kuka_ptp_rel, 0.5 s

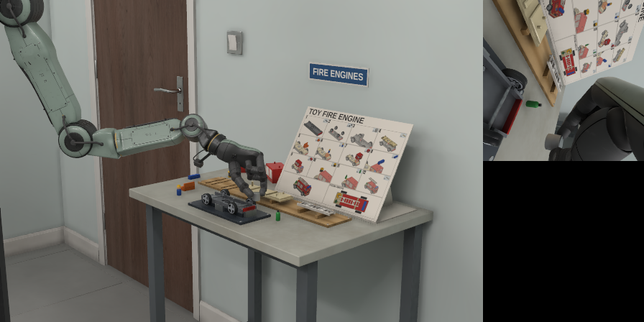R joints 43 16 86 -28 -47 -30, 497 -535 94, -26 -72 -64, 93 -37 4, 6, tips 19 39 149, 21 75 150, 8 54 76, -14 51 67. Torso joints 683. Base. Camera -754 -1954 648, 63 74 -24, 76 -65 0

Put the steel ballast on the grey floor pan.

PTP_REL {A1 -14.21, A2 -5.95, A3 6.55, A4 -15.53, A5 -12.67, A6 18.63}
GRIP(0.0)
